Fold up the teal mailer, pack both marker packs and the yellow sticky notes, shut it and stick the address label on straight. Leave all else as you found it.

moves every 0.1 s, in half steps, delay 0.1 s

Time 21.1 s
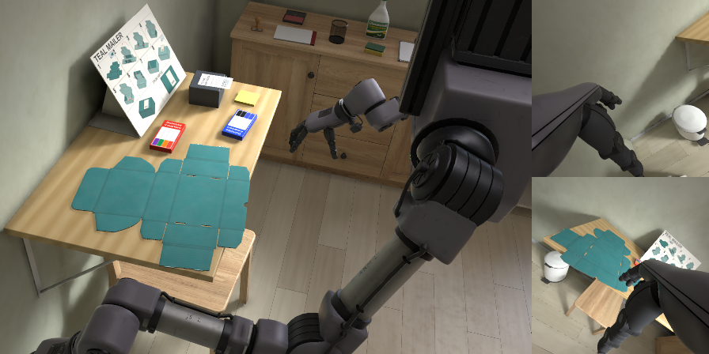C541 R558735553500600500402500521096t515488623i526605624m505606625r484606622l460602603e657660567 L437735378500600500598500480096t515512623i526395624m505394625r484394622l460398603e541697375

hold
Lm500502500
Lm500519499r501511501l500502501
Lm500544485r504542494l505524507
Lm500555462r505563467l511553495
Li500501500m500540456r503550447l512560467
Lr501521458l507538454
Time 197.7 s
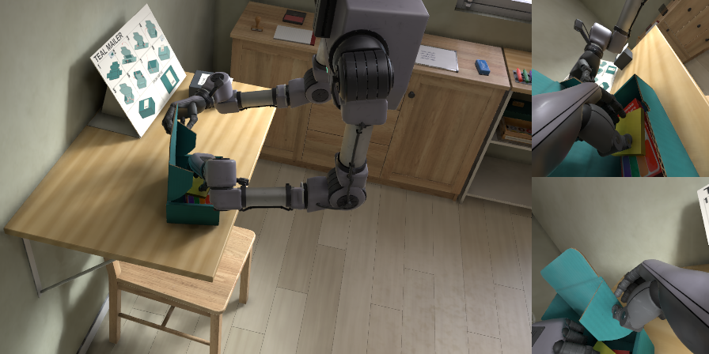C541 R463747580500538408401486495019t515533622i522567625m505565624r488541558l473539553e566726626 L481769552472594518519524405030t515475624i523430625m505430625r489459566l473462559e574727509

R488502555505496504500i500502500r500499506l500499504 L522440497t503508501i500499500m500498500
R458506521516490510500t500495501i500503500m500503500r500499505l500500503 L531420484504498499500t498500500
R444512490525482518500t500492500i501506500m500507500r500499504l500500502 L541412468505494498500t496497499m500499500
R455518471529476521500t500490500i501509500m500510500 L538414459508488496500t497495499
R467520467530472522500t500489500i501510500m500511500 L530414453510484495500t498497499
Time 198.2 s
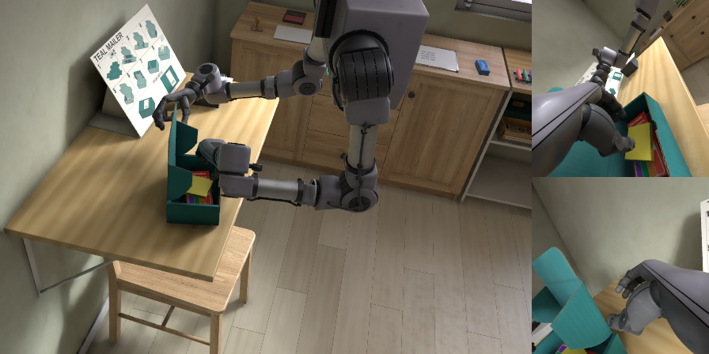C541 R455749587504550414404478482042t515519624i523576625m505575625r489540565l473538559e556724632 L489751548472594520522527406036t516480625i523429626m505429626r489459566l473462559e581726507

R473520464529470521500t500488500i501511500m500511500 L519414447515480495500
R478520462526470522500t500488500i501511500m500511500 L507414441519476494500
R482520462526468522500t500488500i501511500m500511500 L500418436524472494500
R485522458524464522500t500489500i501511500m500511500 L489420432528470493500
R487522459520462520500t500489500i501509500m500511500 L478426432533466491500
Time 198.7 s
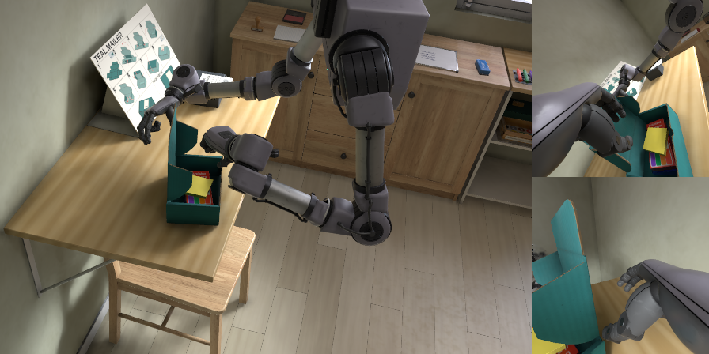C541 R449756577514572432420468449077t515501624i525594625m505593625r489540566l473538559e539723625 L492728533471591529543540419034t515478624i523429626m505429626r489459566l473462559e584724478

R489522460518462520500t500490499i501509499m500511500 L467430433538464488500
R494524459514460520500t500492499m500508500 L458438436543464488500
R495526460514460520500i500504499 L450450445546464489500
R499526457512460519500 L445466459546464489500
R503528456510458519500 L438482477548466490500
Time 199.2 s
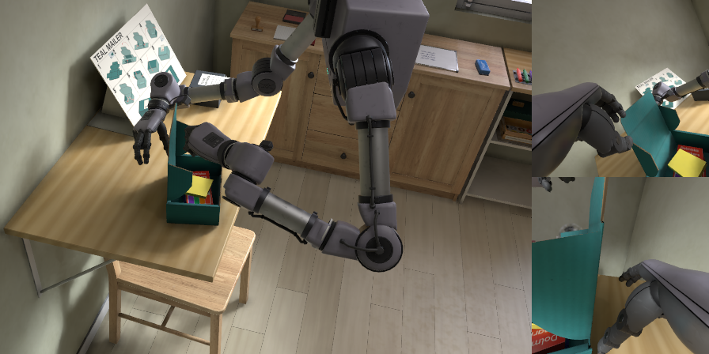C541 R447763566521584451452465420096t515488623i526605624m505606625r489540566l473538559e524717617 L482711517468579552570557456034t515478624i523429626m505429625r489459566l473462559e580707443

R506530455508458518500 L429498502550470491500
R515534454506460517500 L430518528543476492500
R529540449503464514500 L440536555532482493500
R532536454503474510500 L452544572521488495500
R517518476 L469542574511494498500
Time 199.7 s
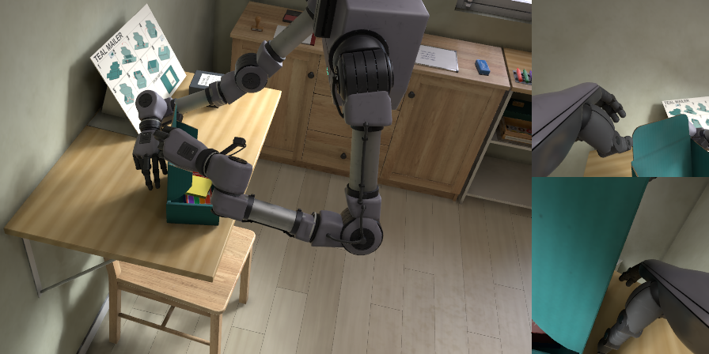C541 R452773554523590464489465407096t515488623i526606624m505606625r489540566l473538559e512710607 L464714524460559571580560496034t515478624i523429626m505429626r489459566l473462559e577722469

R504504495499498502500 L481534559
L492516527
L498504506
hold
hold
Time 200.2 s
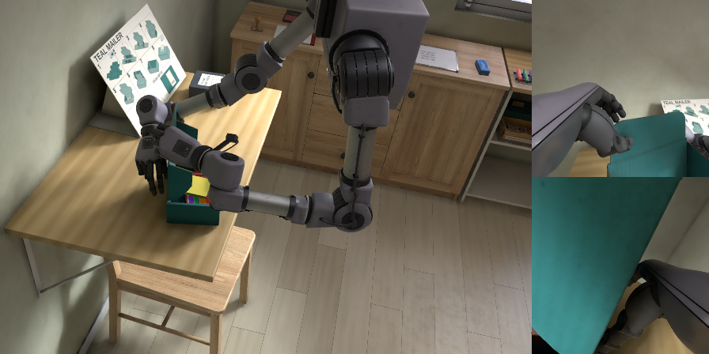C541 R453774552523591464492465407096t515488623i526606624m505606625r489540566l473538559e511709606 L461719534459557572581559499034t515478624i523429626m505429625r489459566l473462559e575727491

hold
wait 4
R504500499 L503506503
R509500499 L508512507
R511502500 L509514510
R509500499 L507512509t500499500i500502500m500502500
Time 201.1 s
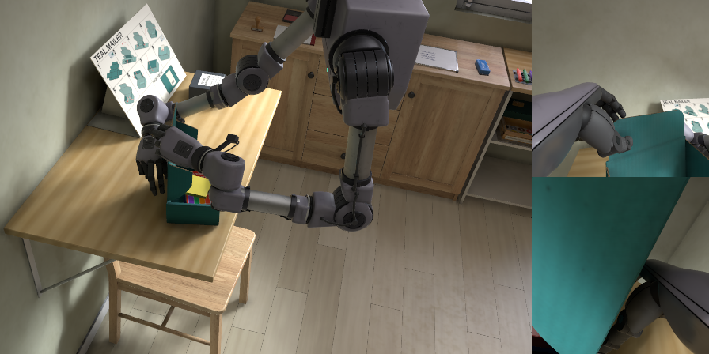C541 R454774552523591464492465407096t515488623i526606624m505606625r489540566l473538559e513711606 L462720535459557572581559499034t515478624i523429626m505429625r489459566l473462559e576727492

R509500499 L506504507t500495500i499506500m500505500
R511500500 L505496504t500492500m500505500
L502494501i499506500m500506500
R502500501t501500500 Li499505500m500506500
Lt500497500
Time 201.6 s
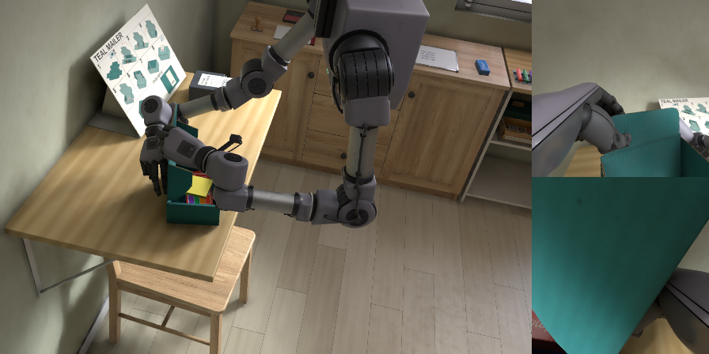C541 R457774552523591464492465407096t514488623i526606624m505606625r489540566l473538559e516713606 L463721537459557572581559499021t515471624i522435626m505434626r489459566l473462559e578727494

L500500500t500496499i500503499m500502499
Lt502482494i499510497m500508496r500500498l500500498
Lt500499500i500504500m500503500r500501500l500500501
Rt502500500 Lt500501502i500503501m500503501l500500501
Lt499508502i500497500m500501502
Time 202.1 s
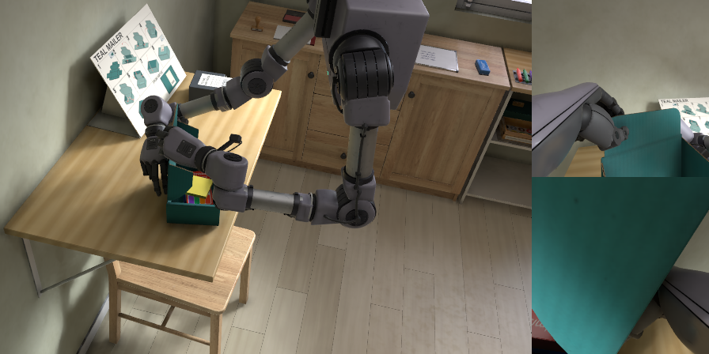C541 R457774552523591464492465407096t514488623i526606624m505606625r489540566l473538559e516713606 L463721537459557572581559499004t516462622i521442625m505443623r489460565l473462558e578727494

Lm500504501
Lm500505500
Lm500505500
Lt502481495i499508498m500507496r500499499l500500499
Rt501501500 Lt500498500i500500501m500501500r500500501l500501500
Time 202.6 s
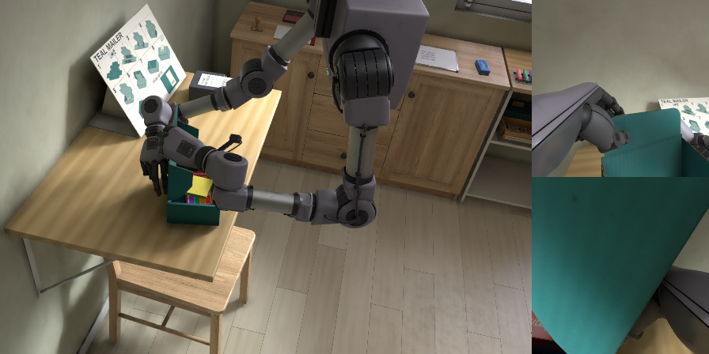C541 R457774552523591464492465407096t515488623i526606624m505606625r489540566l473538559e516713606 L463721537459557572581559499011t515469624i522439625m505448625r489460566l473462560e578727494

Lt500498501i500502501m500500501r500500501l500501500
Lt501492497i500504498m500506497r500500499l500500499
Lt503472488i499515494m500515492r500500497l500500498
Rt501501500 Lt506459476i498521490m500521486l500500497
Rt501503500 Lt505462477r500500497
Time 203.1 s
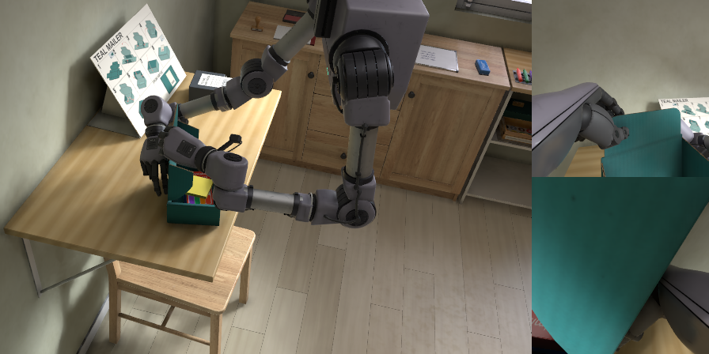C541 R457774552523591464492465407096t516489623i526606624m505606625r489540566l473538559e516713606 L463721537460557572581559499000t516461623i521443624m505451624r489460564l473463558e578727494

Lt505463478m500520487r500500497l500500497
Li498520490
Lr500500497l500500498
Lm500520486l500499498
Lr500499497l500499498
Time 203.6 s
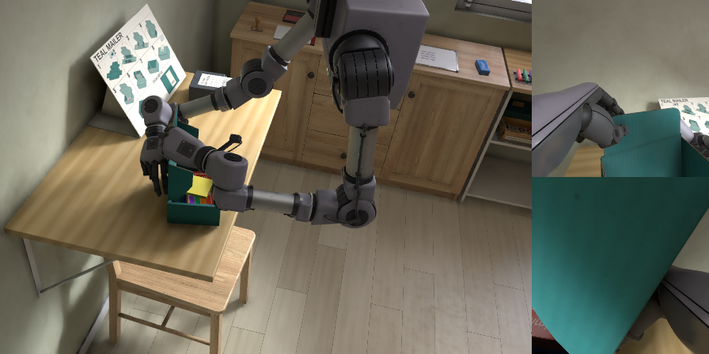C541 R457774552523591464492465407096t516491623i526606624m505606625r489540566l473538559e516713606 L463721537460557572581559499000t516459623i521444624m505452625r489460560l473463555e578727494

hold
R501500498 L499498502
Lr500499499l500499499
Rt500501500
L500498500
Rt500501501 Lr500499499l500499499
R498500499
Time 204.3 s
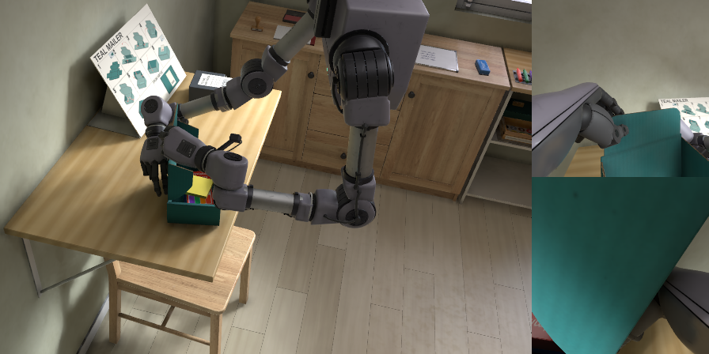C541 R457774552523591464492465407096t516492623i526606624m505606625r489540566l473538559e516713605 L463721537460557572581559499000t516459623i521444624m505452625r488458557l473461552e578727494

hold
hold
Rt500497500
Rt500496499
Lt504464479i498520491m500521486l500499500
L500500500
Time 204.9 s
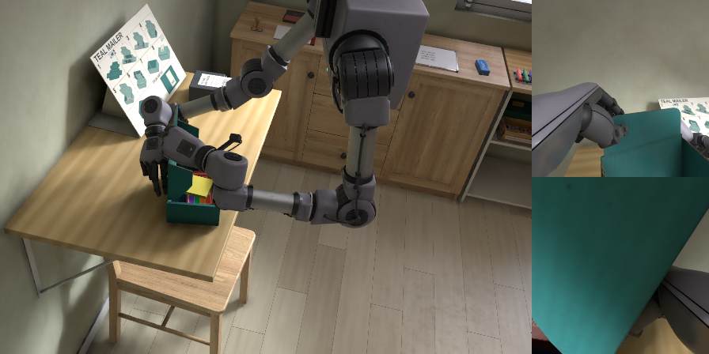C541 R457774552523591464492465407096t515489623i526606624m505606625r489540566l473538559e516713605 L463721537460557572581559499000t516459623i521444624m505452625r488457556l472460551e578727494

Rt500499500 L500506500
L502508501502500505500
L506506502504504518500
L510508502504508529500
L517512500507508534500
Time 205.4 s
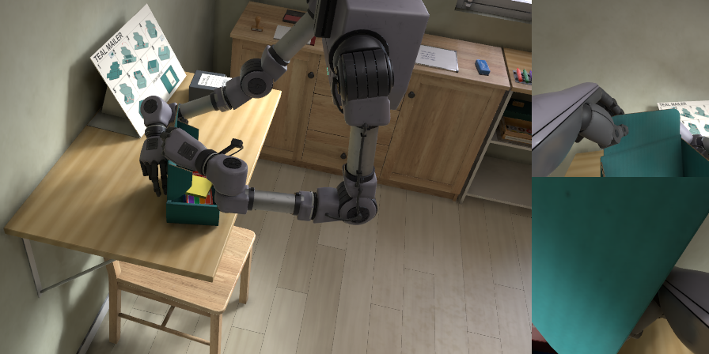C541 R457774552523591464492465407096t515488623i526606624m505606625r489540566l473538559e516713605 L464722537456551574575566498000t516459623i521443625m505452625r488457556l472459551e579727497

L523514500508506537500
L528518500505506538500
L530522500503504539500
L527526501501502537500t503466480i498522489m500521485
L527532501500500536500
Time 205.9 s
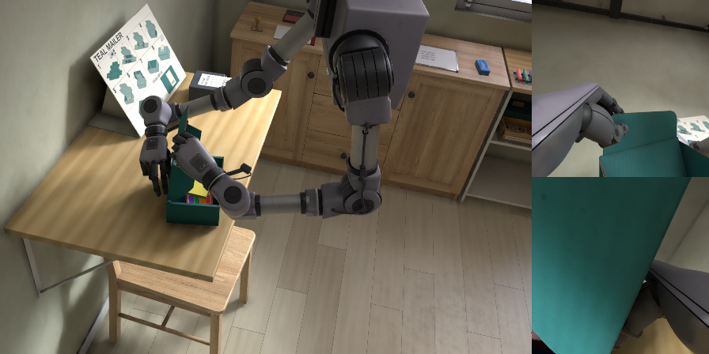C541 R456774552523591464492465407096t515488623i526606624m505606625r489540566l473538559e516713605 L470723537446531579548588498000t516458622i521442625m505451625r488457556l472459551e583726505

L525538501498500533500
L519536501499500527500t502469481i498524488m500523483
L508524501500500513500t504468479i498522489m500523485
hold
Li498520491
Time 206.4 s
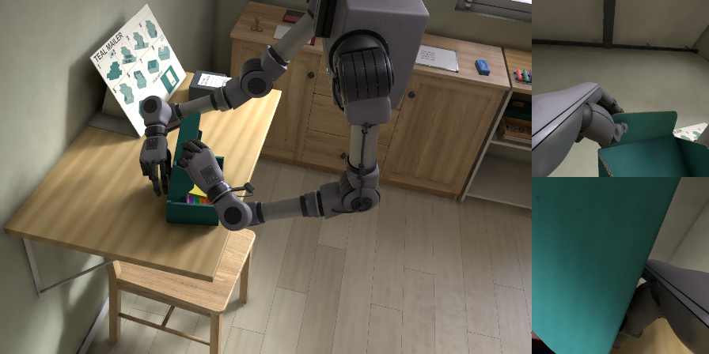C541 R456774552523591464492465407096t515488623i526606624m505606625r489540566l473538559e516713605 L474728537440517578525597499000t516456622i521443625m505448626r488457556l472459551e582726507

hold
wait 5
L515516501498500493500
L530522500498502487500
L538526501499502485500m500525483
L536526500499502485500
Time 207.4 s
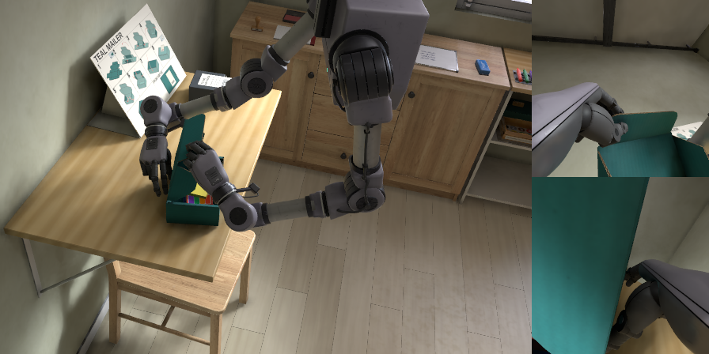C541 R456774552523591464492465407096t515488623i526606624m505606625r489540566l473538559e516713605 L479729537442520579530595498000t516456622i521443625m505447626r488457556l472459551e585725507

L538528501499500485500
L542532501499500485500
L544534501499500485500t506466478i499516492m500528482
L542534501499500485500
L538536501499502485500
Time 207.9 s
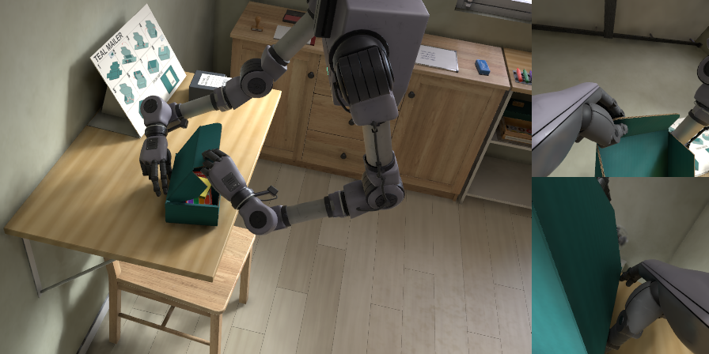C541 R456774552523591464492465407096t515488623i526605624m505606625r489540566l473538559e516713605 L490735537444526579540592498000t515457622i521446624m505446626r488457556l472459551e596722507

L532538501500502483500
L527538501501500485500i499514494
L529540502501500485500
L531546503500500483500
L527548501500500483500t508464477
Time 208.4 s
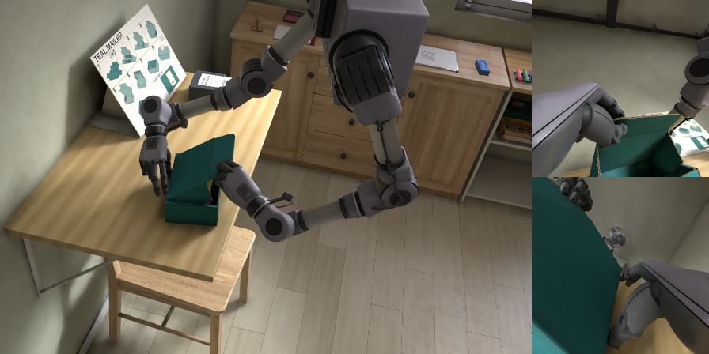C541 R456774552523591464492465407096t515488623i526605624m505606625r489540566l473538559e516713605 L499744536447532579550587498000t515458622i521446624m505446626r488457556l472459551e604719506

L522542504498500487500
L514528503499500491500
L506514502
Ri500499500
hold
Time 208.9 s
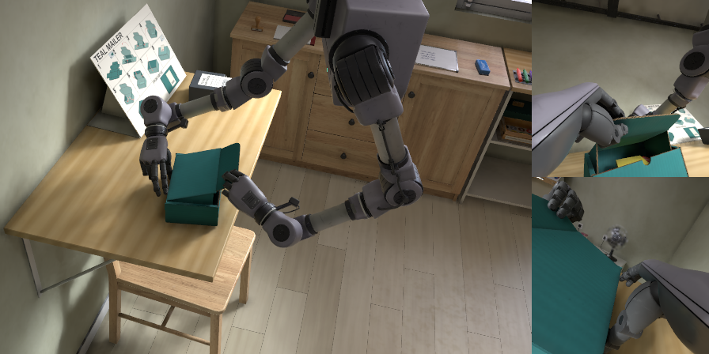C541 R456774552523591464492465407096t515488623i526605624m505606625r489540566l473538559e516713605 L503751537449536578556583498000t515458622i521446624m505447626r488457556l472459551e606717506

Ri500498500
Ri500497501
Ri500496501
Ri499494502 Lt508463476i499512494
hold
Ri499495502
hold
L498494499500502506500
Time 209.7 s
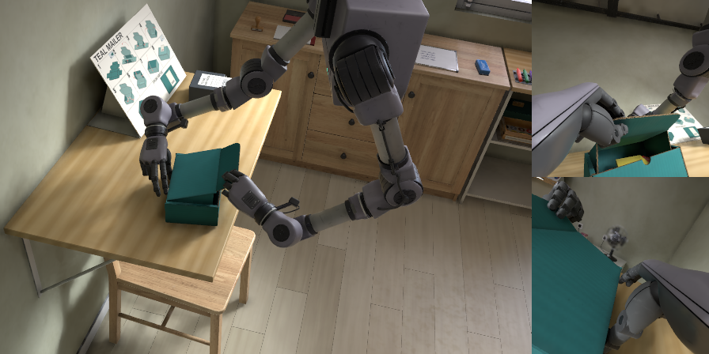C541 R456774552523591464492465407096t515488623i525599626m505606625r489540566l473538559e516713605 L503751537449536578556583498000t515458622i521446624m505447626r488457556l472459551e606717506

R503500503500502500500i500498500 L494486500501504520500
R503500503500504500500i500500499 L492482499501502526500
R503502503500504500500i500501499 L494482500501500526500
Ri500502499 L489480500502500524500
Ri500500501 L483476500500502523500
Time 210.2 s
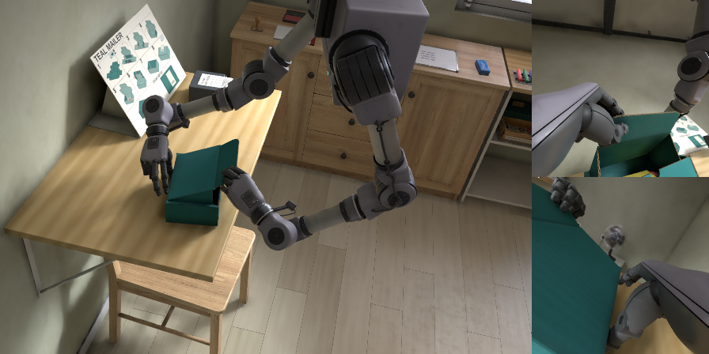C541 R457774552522591464490465407096t515488623i525597626m505606625r489540566l473538559e518714606 L502747537445527579541591497000t516457622i521445624m505448626r488457556l472459551e602719506

Ri500503500 L474472501499502519500
Ri500504499 L465470502501500515500i499516494m500524484
Ri500505498 L452468502500500511500t506466477i499518493
R500500500t501499500i501506498 L442472502500500506500
Ri501507497 L437476503t503469480i498522490
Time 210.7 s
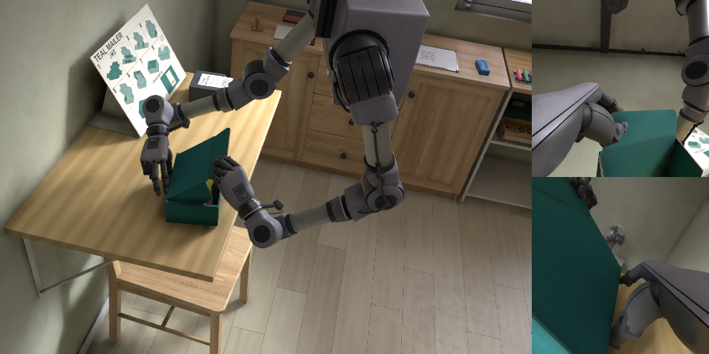C541 R457774552522591464490465407096t515488623i525599626m505606625r489540566l473538559e517714606 L494739537442517580524597497000t520454620i522441626m505449625r488457556l472459551e595722506

Ri501509497 L439484503
Ri501510496 L444494503t500472482m500525483
Ri501511496 L448504502i498524489m500523485
Rt500501500i501511495 L465510502
Ri501512495 Lt499476484
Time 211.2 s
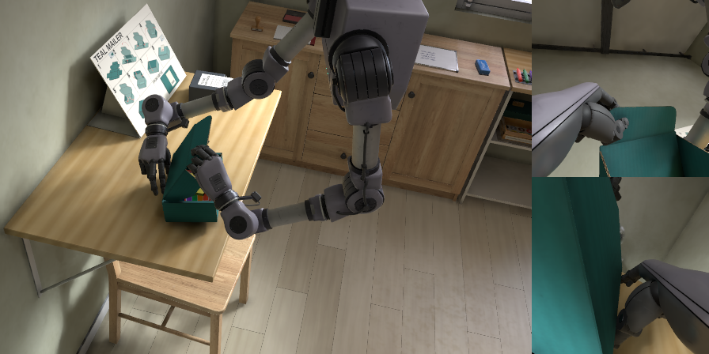C541 R455774553521591464488466407096t515487623i525600626m505606625r489540566l473538559e517714606 L479732537442515580521598498000t523449618i522439626m505447626r488457556l472459551e583726506

Ri501512495
Ri501513495 L497520503
R512498496498494499500i501513494
Ri501514494
hold
